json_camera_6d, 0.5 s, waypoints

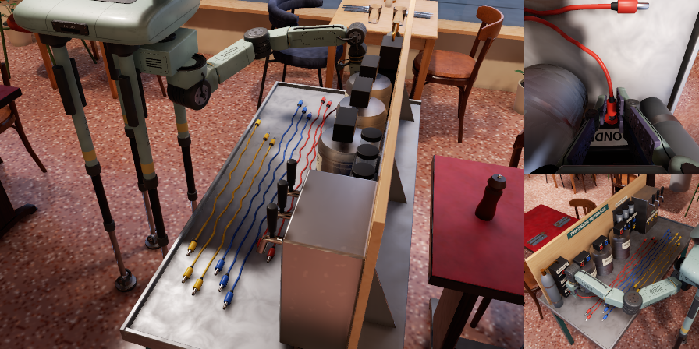R 384 -302 1752, 20 81 56, 35 -59 73, 15. Base. Camera 922, 0 -79 -62
{"arm": {"position": [0.384, -0.302, 1.752], "rotation": [-0.917, -0.049, 0.397, 0.348, -0.589, 0.729], "gripper": 0.015}, "base": [0.000, 0.000, 0.000]}

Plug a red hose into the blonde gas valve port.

{"arm": {"position": [0.391, -0.301, 1.750], "rotation": [-0.915, -0.039, 0.402, 0.346, -0.590, 0.730], "gripper": 0.000}, "base": [0.000, 0.000, 0.000]}
